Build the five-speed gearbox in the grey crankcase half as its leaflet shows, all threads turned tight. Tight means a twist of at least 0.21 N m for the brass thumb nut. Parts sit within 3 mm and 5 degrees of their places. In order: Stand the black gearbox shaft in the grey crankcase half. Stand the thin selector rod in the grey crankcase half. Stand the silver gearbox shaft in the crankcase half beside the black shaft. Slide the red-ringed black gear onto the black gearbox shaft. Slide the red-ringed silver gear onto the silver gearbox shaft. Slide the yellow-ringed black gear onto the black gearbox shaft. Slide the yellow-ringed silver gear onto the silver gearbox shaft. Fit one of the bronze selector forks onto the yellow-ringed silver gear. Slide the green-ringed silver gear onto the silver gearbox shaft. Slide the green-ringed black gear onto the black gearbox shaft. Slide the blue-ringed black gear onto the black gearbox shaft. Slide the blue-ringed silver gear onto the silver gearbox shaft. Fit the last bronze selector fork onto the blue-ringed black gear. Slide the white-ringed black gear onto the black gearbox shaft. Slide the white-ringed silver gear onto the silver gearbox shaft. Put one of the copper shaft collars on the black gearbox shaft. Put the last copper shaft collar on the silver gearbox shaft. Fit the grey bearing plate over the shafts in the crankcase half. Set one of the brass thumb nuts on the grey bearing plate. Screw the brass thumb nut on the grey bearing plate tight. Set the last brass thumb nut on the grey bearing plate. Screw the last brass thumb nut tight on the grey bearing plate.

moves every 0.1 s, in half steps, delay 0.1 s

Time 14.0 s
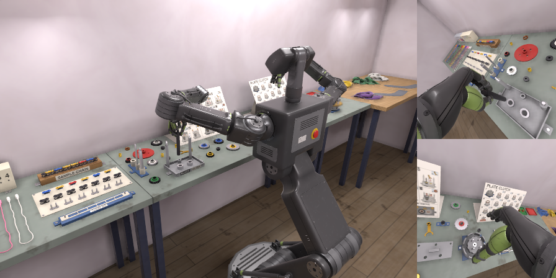C524 R600607692483598498485500599096t515488623i521606624m504606625r487607622l472604602e671601642 L462637576498600499599502514008t515466624i524443625m505443625r490458556l478458551e463579508

L504548500e497512516
L502552498e497514514
L500544498500500500500
L500532496
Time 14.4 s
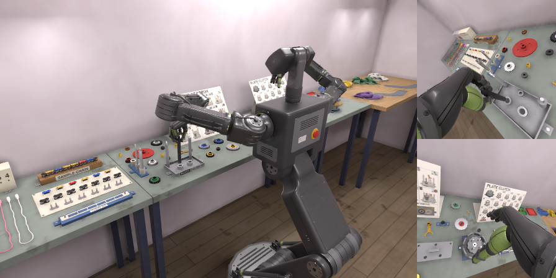C524 R600607692483598497485500599096t515488623i521606624m504606625r487607622l472604602e671601642 L463647576499600498599501514008t514466624i524443625m505443625r490458556l478458551e462582511

L502522498
L502516498
L500508498
hold
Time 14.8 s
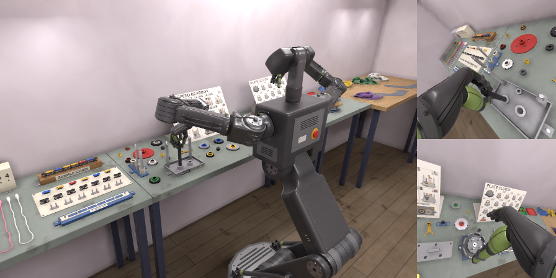C524 R600607692483598498485500599096t515488623i521606624m504606625r487607622l472604602e671601642 L463653576499600497599501514008t514466624i524444625m505443625r490458556l478458551e462585512

hold
hold
L500502498
L500508498
L500512498
